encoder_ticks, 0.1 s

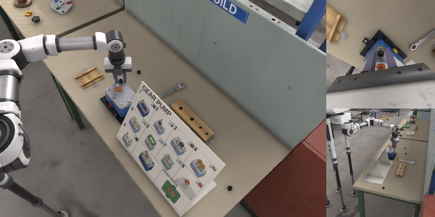R joints -70 96 93 97 84 86 -81, 733 192 104, 0 -1 -100, 81 -58 1, 27. Torso joints 668. Base. Camera 372 -506 998, 38 42 -82, 77 -63 3
1252,3144,3104,3152,3001,3028,1123,27,668,0,0,2048

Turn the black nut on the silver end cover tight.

1254,3155,3114,3150,2989,3018,846,27,668,0,0,2048
